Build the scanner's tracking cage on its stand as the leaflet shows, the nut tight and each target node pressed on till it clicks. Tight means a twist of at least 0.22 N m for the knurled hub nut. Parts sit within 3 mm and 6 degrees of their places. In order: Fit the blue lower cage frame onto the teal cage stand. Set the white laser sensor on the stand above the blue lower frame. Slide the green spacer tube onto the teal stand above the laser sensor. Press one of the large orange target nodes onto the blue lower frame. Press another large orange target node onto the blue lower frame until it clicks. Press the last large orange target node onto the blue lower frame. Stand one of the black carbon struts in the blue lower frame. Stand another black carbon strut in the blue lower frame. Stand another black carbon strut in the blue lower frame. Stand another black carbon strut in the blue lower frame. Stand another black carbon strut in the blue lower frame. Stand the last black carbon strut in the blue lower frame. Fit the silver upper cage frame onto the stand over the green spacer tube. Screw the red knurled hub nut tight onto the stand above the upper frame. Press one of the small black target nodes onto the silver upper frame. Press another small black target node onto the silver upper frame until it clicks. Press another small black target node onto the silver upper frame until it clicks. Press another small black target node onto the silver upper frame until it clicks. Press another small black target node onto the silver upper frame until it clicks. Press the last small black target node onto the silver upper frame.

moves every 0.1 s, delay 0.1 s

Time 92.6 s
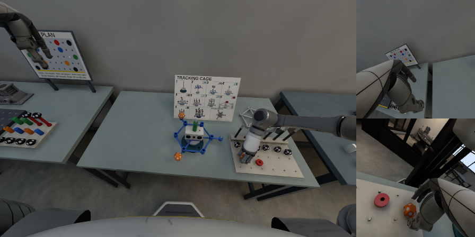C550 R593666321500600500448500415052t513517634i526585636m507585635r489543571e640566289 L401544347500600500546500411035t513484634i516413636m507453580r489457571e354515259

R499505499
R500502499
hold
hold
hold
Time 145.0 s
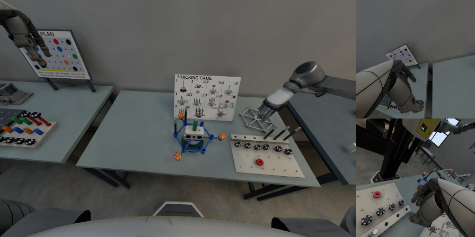C550 R619622353499600500409499459026t515530634i525571635m507572635r489543572e643549286 L401543347500600500546500411035t513484634i516413636m507453580r489457571e354515259

R538509492
R527506495
R517503496
R508501497
R503500498
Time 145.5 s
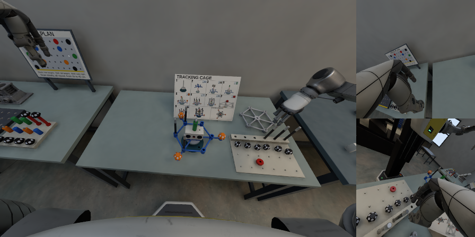C550 R634625350499600499409499458026t515530634i525571635m507572635r489543572e644551285 L401542347500600500546500411035t513484634i516413636m507453580r489457571e354515259

hold
hold
R500499499
R500500499 Le500495502
R499506499
R498512499501500500500
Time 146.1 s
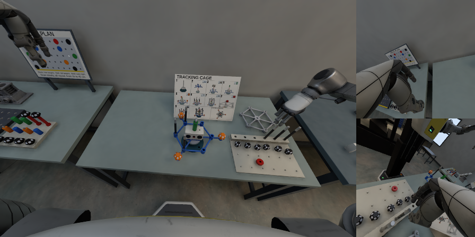C550 R635627350500600499409500458026t515530634i525571635m507572635r489543572e644552285 L401543347500600500546500411035t513484634i516413636m507453580r489457571e354515259

R499518498
R500518499
R499516498
R499510499
R499504499
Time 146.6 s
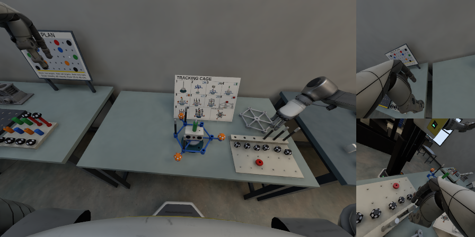C550 R635636350500600500409500458026t515530634i525571635m507572635r489543572e643557286 L401544347500600500546500411035t513484634i516413636m507453580r489457571e354515258

hold
R500500498
hold
hold
R499499499
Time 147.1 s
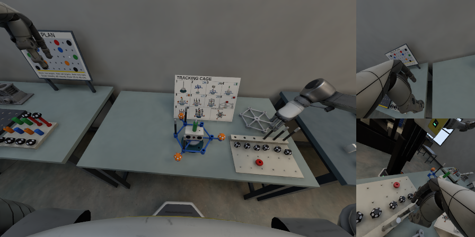C550 R635637350500600500409500458026t515530634i525571635m507572635r489543572e643558286 L401544347500600500546500411035t513484634i516413636m507453580r489457571e354515259

hold
hold
R498498499
hold
R498499499
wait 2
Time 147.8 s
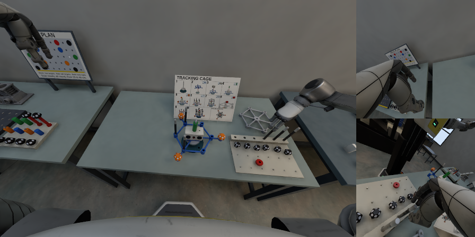C550 R634637350500600500409500458026t515530634i525571635m507572635r489543572e643557286 L401544347500600500546500411035t513484634i516413636m507453580r489457571e354515259

hold
Rt500501501i501498500m500498500
Rt500502501i500496499m500496498
Ri500496499m500496498
Rt501504500i500496499m500496498
Rt501505500i500497499m500497499
Rt501505500i500497500m500497500
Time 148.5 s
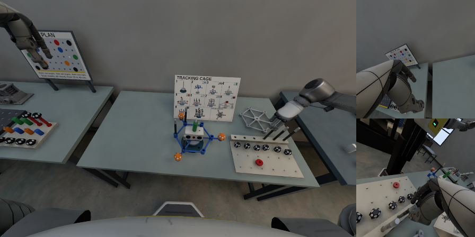C550 R634637350500600500409500458016t516534635i526566634m507566633r489543572e643557286 L401544347500600500546500411035t513484634i516413636m507453580r489457571e354515259

Rt501505500i500497500m500497500
Rt501505499m500497499
Rt501506499i499496499m500496499
Rt501506499i499496499
Rm499497499
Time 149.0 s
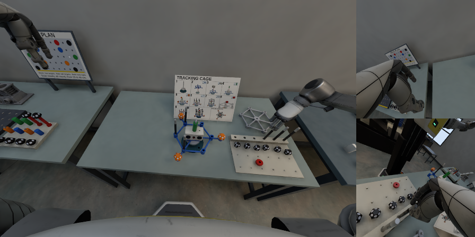C550 R634637350500600500409500458005t517541634i525562634m507562632r489543572e643557286 L401544347500600500546500411035t513484634i516413636m507453580r489457571e354515259

Rt501506499i499496498m499496498
R500498499t501507498
R500492499t501508498m500496498
R500485499i499496499
R499479499t502508498m500496498
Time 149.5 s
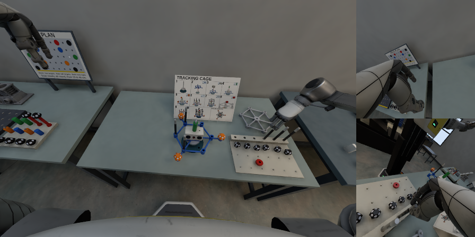C550 R634635350500600500409500459003t517542634i525563634m506559631r489543572e643556286 L401544347500600500546500411035t513484634i516413636m507453580r489457571e354515258

R497478498
R491480496
R481483494
R468484492
R457484489
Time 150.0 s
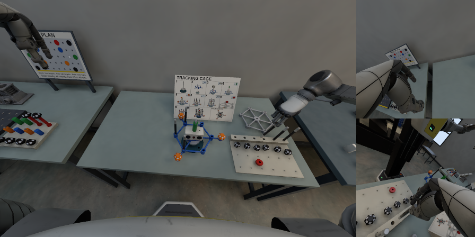C550 R627625348500600500409500458002t517542634i525563634m506558630r489543572e645549282 L401544347500600500546500411035t513484634i516413636m507453580r489457571e353515259

R450486486
R448489485
R447490486
R446491486500500501500
R446492486e496494507
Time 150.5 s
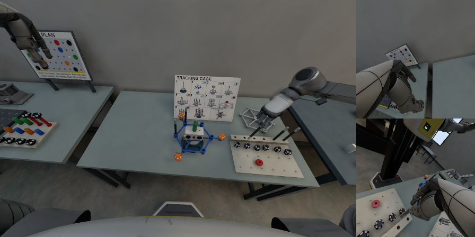C550 R601620342501600500409501458002t517542634i525563634m506558630r489543572e647545279 L401544347500600500546500411035t513484634i516413636m507453580r489457571e354515259

R447492485
R447491485500500501500
R447491485
R447492485
R447492486
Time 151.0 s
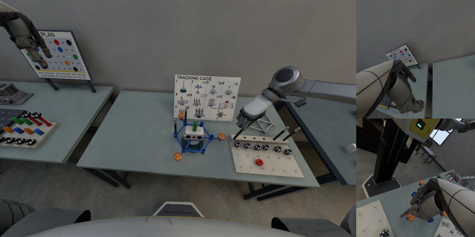C550 R574616334501600500409501458002t517542634i525563634m506558630r489543572e644542284 L401543347500600500546500411035t513484634i516413636m507453580r489457571e354515259

R447492487500500500500
R449493486
R451494486
R453495487
R457497488
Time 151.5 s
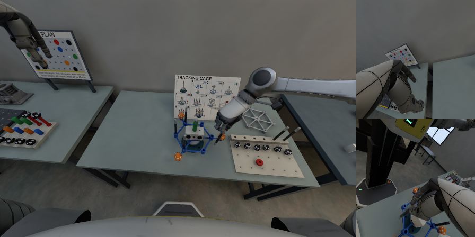C550 R548613328502600500409502458002t517542634i525563634m506558630r489543572e637543296 L401544347500600500546500411035t513484634i516413636m507453580r489457571e354515259

R463499489
R474501492
R484503495
R494503497
R499502498
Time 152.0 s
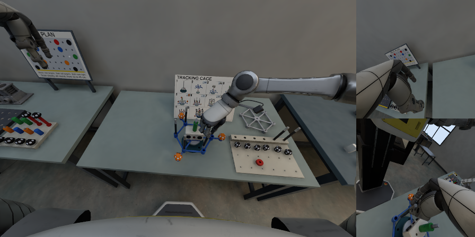C550 R535614325502600500409502458002t517542634i525563634m506558630r489543572e631545303 L401544347500600500546500411035t513484634i516413636m507453580r489457571e354515259

R501501499
hold
hold
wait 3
R502499499
hold
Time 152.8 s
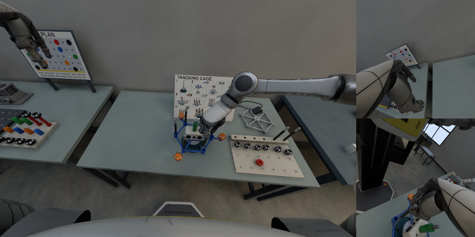C550 R535614325501600500409501458002t517542634i525563634m506558630r489543572e631545303 L401544347500600500546500411035t513484634i516413636m507453580r489457571e354515259

hold
hold
R501500499498500498500
R501500499497500496500e492495508
R501500499497500496500
